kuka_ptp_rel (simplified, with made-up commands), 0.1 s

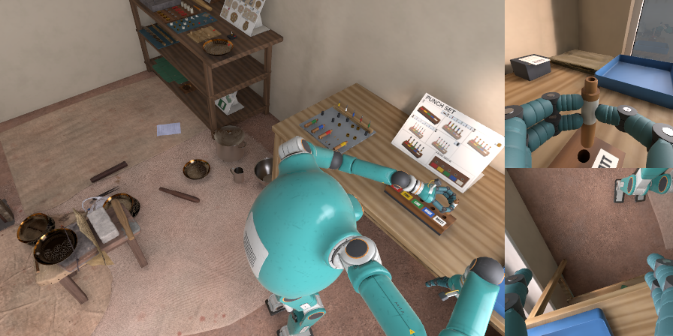R joints 121 120 -97 132 -71 93 125, 278 -403 238, 0 0 -100, 0 100 0, 126, tips 0 -75 146, 12 74 147, -12 74 147. L joints 54 27 -42 92 -159 29 -63, 630 -60 149, 73 -65 -21, -67 -74 -1, 11, tips 0 15 130, 12 -14 130, -12 -13 131. Torso joints 470. Base. Camera -410 -584 1306, 21 63 -75, 95 -31 0

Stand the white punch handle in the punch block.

R: PTP_REL {A1 0.06, A2 0.03, A3 0.07, A4 -0.02, A5 0.03, A6 0.06, A7 -0.02}
L: PTP_REL {A1 -0.29, A2 -0.36, A3 0.32, A4 -0.21, A5 0.11, A6 -0.12, A7 -0.70}
L: GRIP(0.0)
L: SET_thumb({thumb_x 0.0, thumb_y 2.1, thumb_z 1.6})
L: SET_index({index_x 0.0, index_y -1.4, index_z 1.0})
L: SET_middle({middle_x 0.0, middle_y -1.5, middle_z 0.9})
